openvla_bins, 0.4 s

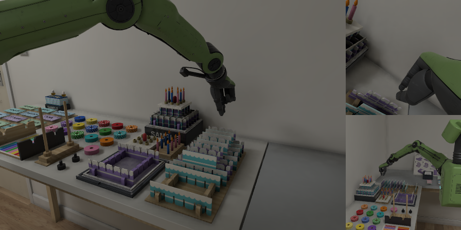R 167 -16 808, 17 92 34, 50 -38 78, 0, tips 15 36 125, 16 55 127, 6 43 74, -10 40 66. Base. Camera 367, 0 -96 -29

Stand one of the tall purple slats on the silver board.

128 154 136 128 128 128 0 128 128 128 128 128 128 128 128 128 128 128 128 128 128 128
